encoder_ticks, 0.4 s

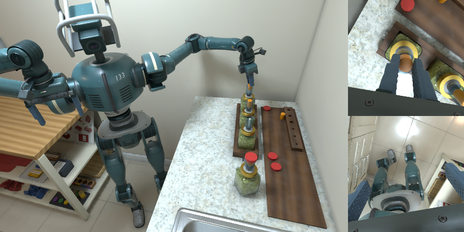R joints 144 41 -102 110 -44 99 -111, 321 -147 396, 0 0 -100, 0 -100 0, 110. L joints 83 128 -76 100 -95 89 51, 142 687 212, 4 24 -97, 98 -19 -1, 20. Torso joints 486. Base. Camera 937 92 761, -77 16 -61, 29 95 -11
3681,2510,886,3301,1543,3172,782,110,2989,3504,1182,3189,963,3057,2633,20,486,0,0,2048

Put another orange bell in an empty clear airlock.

3681,2510,886,3301,1543,3172,782,110,2990,3506,1176,3191,962,3051,2634,30,486,0,0,2048
